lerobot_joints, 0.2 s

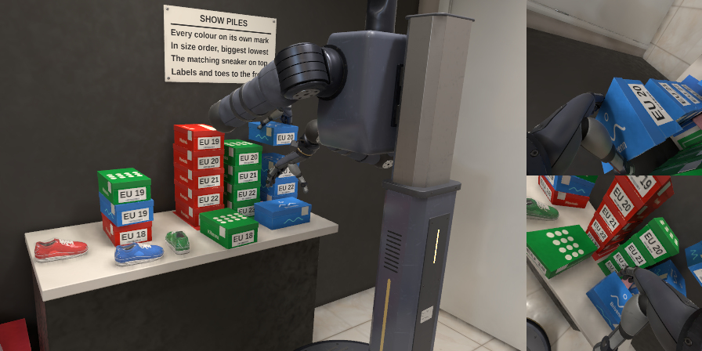R joints 33 20 -75 125 5 -99 60, 364 7 146, -1 -9 -100, 95 30 -3, 96, tips 15 -25 115, 21 118 117, 4 119 117, -12 120 113, -28 115 94. L joints 66 5 -62 84 47 -69 -34, 602 -111 309, 56 10 -82, -3 99 10, 96, tips 15 18 120, 21 -110 121, 4 -106 125, -12 -105 121, -28 -103 103. Torso joints 655. Base. Camera -664 855 508, 78 -57 -23, -58 -81 4
{"right_j1.pos": 33.3, "right_j2.pos": 19.7, "right_j3.pos": -75.1, "right_j4.pos": 124.9, "right_j5.pos": 5.2, "right_j6.pos": -99.0, "right_j7.pos": 60.0, "right_grip.pos": 100, "right_thumb_x.pos": 14.9, "right_thumb_y.pos": -25.3, "right_thumb_z.pos": 115.0, "right_index_x.pos": 21.1, "right_index_y.pos": 118.4, "right_index_z.pos": 116.5, "right_middle_x.pos": 4.1, "right_middle_y.pos": 119.4, "right_middle_z.pos": 117.2, "right_ring_x.pos": -12.2, "right_ring_y.pos": 119.6, "right_ring_z.pos": 113.4, "right_little_x.pos": -27.9, "right_little_y.pos": 115.2, "right_little_z.pos": 94.0, "left_j1.pos": 65.7, "left_j2.pos": 5.1, "left_j3.pos": -61.9, "left_j4.pos": 84.3, "left_j5.pos": 46.8, "left_j6.pos": -69.1, "left_j7.pos": -33.8, "left_grip.pos": 100, "left_thumb_x.pos": 14.5, "left_thumb_y.pos": 18.1, "left_thumb_z.pos": 119.6, "left_index_x.pos": 20.7, "left_index_y.pos": -109.5, "left_index_z.pos": 121.3, "left_middle_x.pos": 4.4, "left_middle_y.pos": -106.1, "left_middle_z.pos": 125.4, "left_ring_x.pos": -12.0, "left_ring_y.pos": -105.3, "left_ring_z.pos": 121.5, "left_little_x.pos": -27.9, "left_little_y.pos": -102.6, "left_little_z.pos": 103.1, "t1.pos": 655.4, "forward.pos": 0.0, "left.pos": 0.0, "turn_left.pos": 0.0}

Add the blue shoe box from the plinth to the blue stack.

{"right_j1.pos": 33.3, "right_j2.pos": 19.7, "right_j3.pos": -75.2, "right_j4.pos": 124.9, "right_j5.pos": 5.1, "right_j6.pos": -99.1, "right_j7.pos": 60.0, "right_grip.pos": 100, "right_thumb_x.pos": 14.3, "right_thumb_y.pos": -25.1, "right_thumb_z.pos": 115.0, "right_index_x.pos": 21.6, "right_index_y.pos": 118.1, "right_index_z.pos": 115.7, "right_middle_x.pos": 4.1, "right_middle_y.pos": 120.0, "right_middle_z.pos": 117.1, "right_ring_x.pos": -12.2, "right_ring_y.pos": 119.0, "right_ring_z.pos": 113.9, "right_little_x.pos": -28.2, "right_little_y.pos": 116.2, "right_little_z.pos": 93.5, "left_j1.pos": 63.2, "left_j2.pos": 2.5, "left_j3.pos": -63.8, "left_j4.pos": 79.1, "left_j5.pos": 44.2, "left_j6.pos": -64.1, "left_j7.pos": -35.0, "left_grip.pos": 99, "left_thumb_x.pos": 12.5, "left_thumb_y.pos": 9.1, "left_thumb_z.pos": 121.6, "left_index_x.pos": 20.7, "left_index_y.pos": -102.5, "left_index_z.pos": 123.3, "left_middle_x.pos": 5.4, "left_middle_y.pos": -96.1, "left_middle_z.pos": 126.4, "left_ring_x.pos": -12.0, "left_ring_y.pos": -98.3, "left_ring_z.pos": 123.5, "left_little_x.pos": -28.0, "left_little_y.pos": -102.6, "left_little_z.pos": 103.2, "t1.pos": 655.5, "forward.pos": 0.0, "left.pos": 0.0, "turn_left.pos": 0.0}
